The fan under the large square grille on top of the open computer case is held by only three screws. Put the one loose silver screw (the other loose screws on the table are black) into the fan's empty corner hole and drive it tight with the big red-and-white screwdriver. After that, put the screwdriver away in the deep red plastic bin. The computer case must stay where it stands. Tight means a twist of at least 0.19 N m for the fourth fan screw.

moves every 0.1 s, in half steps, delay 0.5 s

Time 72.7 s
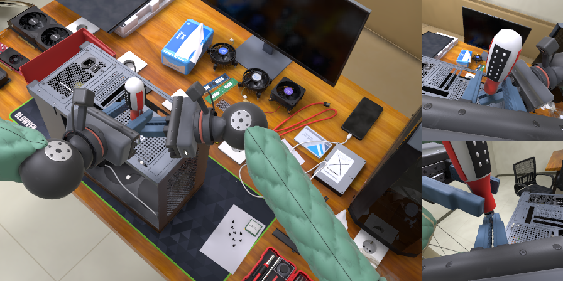C558 R477682366403524509509500600005e588686251 L482668368549537579585500448026e335613340

hold
hold
hold
R498496496500500500530
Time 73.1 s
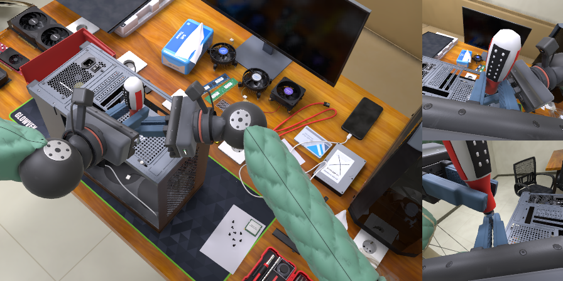C558 R477682366403524509509500600005e588686251 L482668368549537579585500448021e334613340

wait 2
R498496498
R506496498
R524492494
R548488493
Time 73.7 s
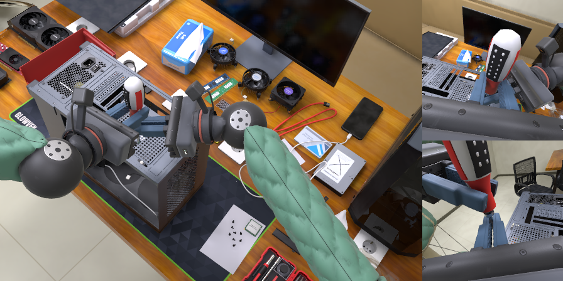C558 R477682366403524509509500600006e588686251 L482668368549537579585500448021e334613340

R574480489
R588472487 L490496500496498494500
R594462487e500516472 L470498508488492484500
R584458489e498516486 L449506533474484472500
